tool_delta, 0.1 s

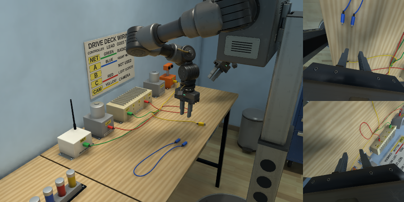R 360 518 1444, -61 78 -14, -62 -58 -53, 36. L 162 570 1082, -1 100 0, -74 -1 67, 30. Base. Camera 681, 0 42 91, 100 0 0

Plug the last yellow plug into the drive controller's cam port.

R528529500488490515500 L453488505498504545500 B500500500
